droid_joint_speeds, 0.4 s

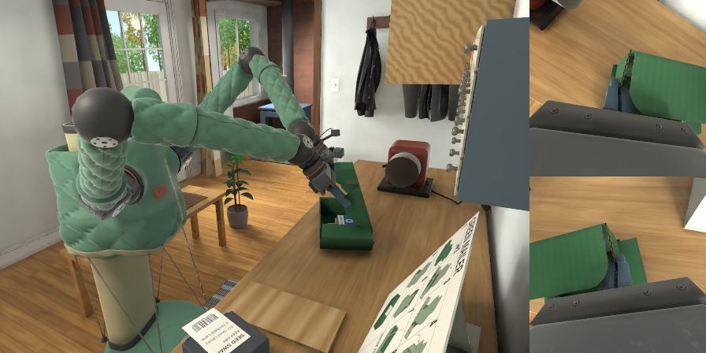R joints 139 38 -136 109 -97 47 67, 840 -198 151, 66 4 -75, 9 -100 2, 3. L joints 141 15 -135 106 -93 50 92, 822 11 150, 66 6 -75, 9 -100 0, 2. Torso joints 483. Base. Camera 853 -1141 570, -24 91 -34, 97 25 -4

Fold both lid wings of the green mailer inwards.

[-0.33, 0.32, 0.17, 0.46, -1.76, 0.23, 1.14, 1.00, -0.12, -0.06, -0.04, 0.42, -1.43, 0.46, 1.22, 1.00, -0.002, 0.000, 0.000, 0.000]
